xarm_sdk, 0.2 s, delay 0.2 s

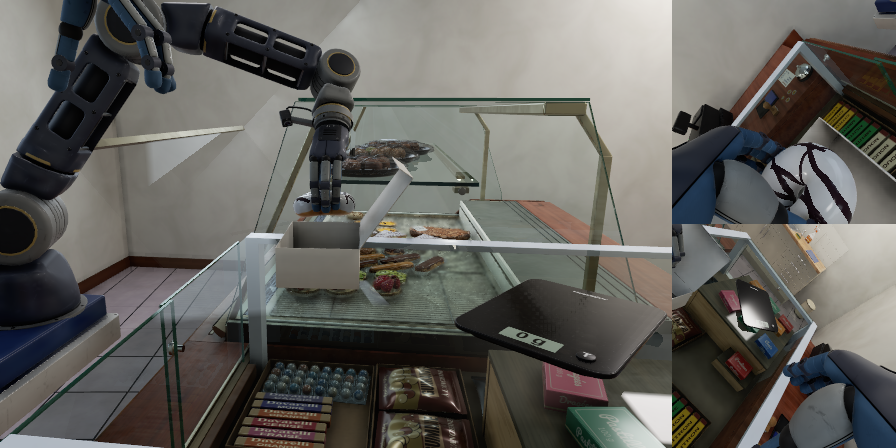R 547 -143 517, 0 0 -100, 100 0 0, 81, tips 13 -10 103, 18 89 104, 3 90 105, -11 90 102. L 687 173 356, 0 0 -100, -6 100 0, 68, tips 12 6 104, 17 -74 105, 3 -77 105, -10 -70 102. Camera 799 -561 492, -12 97 -23, 99 12 0
right.set_servo_cartesian([547.2, -142.9, 517.0, -179.9, 0.0, 90.0])
right.set_gripper_position(850)
right.move_thumb(12.5, -10.3, 103.3)
right.move_index(17.8, 89.0, 104.3)
right.move_middle(3.3, 89.6, 105.3)
right.move_ring(-10.6, 89.9, 102.2)
left.set_servo_cartesian([687.3, 173.2, 356.1, -179.9, -0.1, -176.4])
left.set_gripper_position(721)
left.move_thumb(12.5, 5.5, 104.4)
left.move_index(17.5, -74.2, 104.9)
left.move_middle(3.5, -76.6, 105.3)
left.move_ring(-10.4, -70.4, 102.4)

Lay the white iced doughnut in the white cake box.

right.set_servo_cartesian([547.3, -142.8, 517.0, -179.9, 0.0, 90.0])
left.set_servo_cartesian([685.6, 170.7, 314.7, -180.1, 0.4, -175.9])
left.set_gripper_position(700)
left.move_thumb(12.0, 4.2, 104.9)
left.move_index(17.5, -73.0, 105.7)
left.move_middle(3.4, -76.3, 105.2)
left.move_ring(-10.4, -69.3, 102.3)
